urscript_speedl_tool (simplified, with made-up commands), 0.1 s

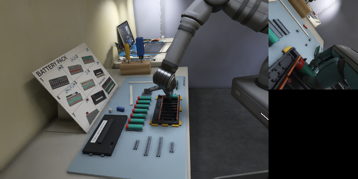R 108 441 780, 14 96 22, 22 -25 94, 14, tips 13 26 104, 17 52 105, 4 52 105. Base. Camera 481, -5 45 89, 99 12 0

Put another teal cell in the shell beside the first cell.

speedl(in_tool([-0.014, 0.006, 0.009, -0.01, 0.15, 0.04]), a=5)
rq_move(255)
set_thumb([0.000, 0.000, 0.000])
set_index([0.000, 0.000, 0.000])
set_middle([0.000, 0.000, 0.000])
set_base([0.000, 0.000, 0.00])
